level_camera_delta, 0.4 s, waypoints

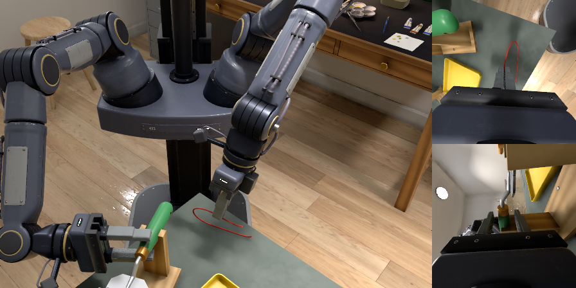R -120 628 491, 100 0 -3, 0 100 0, 45. L 13 674 613, -28 95 -17, 42 28 87, 2. Base. Camera 752, 0 63 78, 100 -1 0

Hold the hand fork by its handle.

R506500500500500501468 L420460530483475539498 B500500500
